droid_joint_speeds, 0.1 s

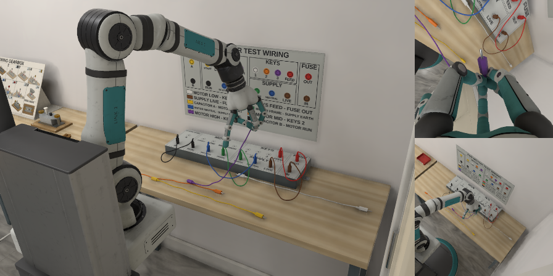R joints 13 3 113 -19 54 92, 522 -176 265, 14 -31 -94, -11 -95 30, 0, tips 0 -5 132, 8 -3 146, 5 4 134, -6 4 133, -111 -36 130. Torso joints 604. Base. Camera -489 -626 814, 75 47 -46, 51 -86 -5

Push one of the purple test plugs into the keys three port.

[-0.29, 0.43, -0.18, -0.76, -0.21, -0.09, 0.96, 0.000, 0.000, 0.000, 0.000, 0.000, 0.000, 0.000, 0.000, 0.000, 0.000, 0.000, 0.000, 0.000, 0.000, 0.000, 0.000, 0.000, 0.000, 0.00]
